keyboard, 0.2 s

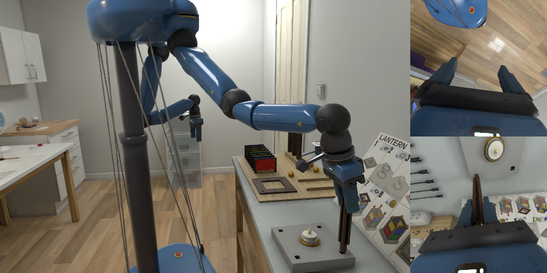R 339 342 622, 25 97 2, -9 0 100, 23. L -73 402 1611, 0 100 0, -36 0 93, 94. Base. Camera 512, -1 24 97, 100 5 0

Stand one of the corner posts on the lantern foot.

R> a1 f5 x23
